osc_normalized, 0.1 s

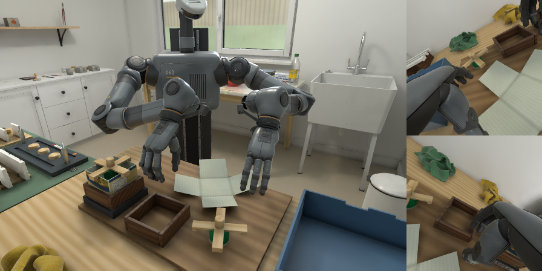R 607 -14 106, 7 9 -99, 82 -57 1, 44, tips 17 16 124, 26 76 125, 6 76 125, -15 76 121. L 585 219 84, -3 -11 -99, -97 25 0, 96, tips 17 23 117, 30 -116 117, 6 -117 119, -19 -117 115. Camera 1181 109 467, -91 -3 -40, -3 100 -1

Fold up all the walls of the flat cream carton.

[-0.138, 0.026, -0.007, 0.022, -0.023, -0.037, -0.05, 0.000, -0.011, 0.000, 0.001, 0.009, 0.000, 0.000, 0.010, 0.000, -0.001, 0.008, 0.000, 0.050, 0.008, 0.004, -0.025, 0.008, -0.080, -1.00, 0.000, 0.000, 0.000, 0.000, 0.000, 0.000, 0.000, 0.000, 0.000, 0.000, 0.000, 0.000]
